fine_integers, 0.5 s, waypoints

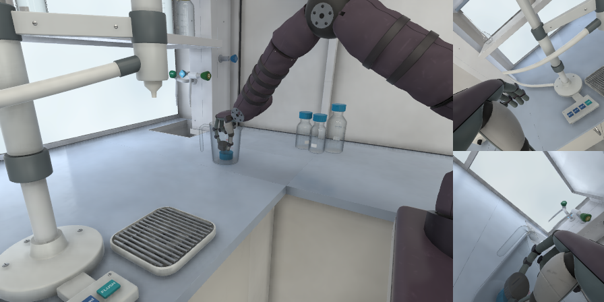R 759 -419 74, 31 -19 -93, 89 -28 35, 26, tips 17 -1 140, 21 48 139, 5 31 67, -9 29 61, -21 30 56. L 434 394 381, 0 0 -100, -100 0 0, 114, tips 15 24 137, 21 -109 141, 4 -109 141, -13 -110 136, -28 -111 118. Camera 222 401 358, 50 -80 -31, -85 -53 0
75920,-41931,7395,22664,16388,2030,2563,1730,-78,14012,2087,4836,13945,545,3134,6695,-897,2943,6124,-2099,3011,5593,43370,39401,38100,22204,-22211,-2,11420,1504,2438,13741,2105,-10926,14062,399,-10931,14050,-1255,-10998,13595,-2805,-11108,11815

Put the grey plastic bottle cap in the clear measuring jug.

75935,-41932,7391,22666,16395,2014,3638,1768,-1165,14011,2087,4836,14045,541,3137,6684,-913,2926,6177,-2093,3004,5591,43397,39405,38089,22212,-22220,3,11420,1504,2438,13741,2105,-10926,14062,398,-10930,14050,-1255,-10998,13595,-2805,-11108,11815
